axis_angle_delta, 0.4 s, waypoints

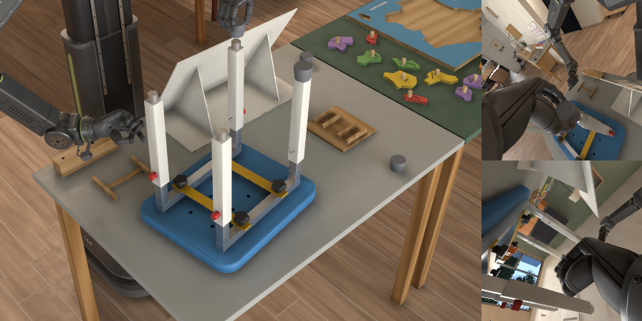R 412 -231 179, 99 14 -2, -12 96 27, 0, tips 18 37 67, 15 40 105, 5 37 63, -8 34 56, -18 33 50. L 467 14 416, -1 -1 -100, 34 94 -1, 34, tips 12 -14 104, 18 -60 105, 3 -60 105, -11 -54 102, -24 -55 92. Base. Camera 1479 -907 1203, -55 51 -66, 68 74 1

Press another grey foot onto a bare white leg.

right position: 0.0 0.1 0.0; rotation: -0.80 0.58 0.14 0.1; thumb: -0.1 0.0 0.1; index: 0.0 0.0 0.0; middle: 0.0 0.0 0.0; ring: 0.0 0.0 0.0; little: 0.1 0.0 0.0
left position: 0.0 -0.1 -1.1; rotation: -0.95 -0.30 0.10 0.3; gripper: 1.9; thumb: 0.1 -1.9 -0.4; index: -0.1 1.2 -0.3; middle: 0.0 0.7 -0.2; ring: 0.0 0.0 0.0; little: 0.0 0.0 0.0
